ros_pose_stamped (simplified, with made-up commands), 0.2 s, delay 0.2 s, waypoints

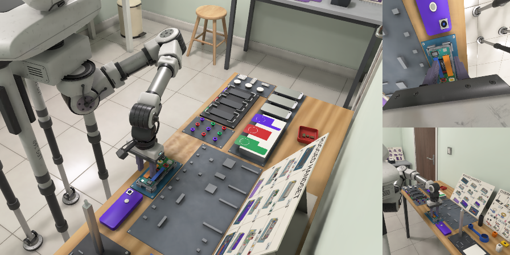R 534 -95 57, 0 -1 -100, -99 15 0, 37. Base. Camera 918 -726 870, -26 71 -65, 93 37 3
pose: {position: {x: 0.5340, y: -0.0952, z: 0.0566}, orientation: {x: 0.651, y: -0.759, z: 0.001, w: 0.004}}
gripper: {position: 0.0373}
base: {forward: 0.0000, left: 0.0000, turn_left: 0.000}

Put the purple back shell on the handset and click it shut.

pose: {position: {x: 0.5158, y: -0.2104, z: 0.0466}, orientation: {x: 0.650, y: -0.760, z: -0.001, w: 0.000}}
gripper: {position: 0.0701}
base: {forward: -0.0005, left: -0.0004, turn_left: 0.000}
